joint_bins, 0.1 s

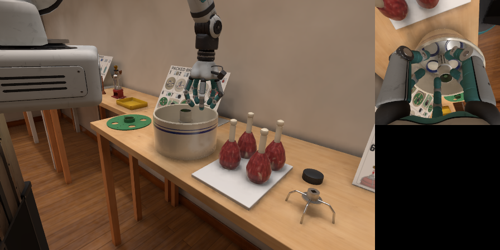R joints -28 36 110 3 35 -108, 497 244 1058, -2 3 -100, -68 73 3, 58, tips 0 -37 147, 35 -11 147, 22 30 146, -22 30 146, -35 -12 146. Torso joints 891. Base. Camera 170 -446 1269, 34 87 -36, 93 -36 2

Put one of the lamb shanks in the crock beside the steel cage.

137 125 130 127 129 125 95 128 128 128 128 128 128 128 128 128 128 128 128 128 128 128 128 128 128 128
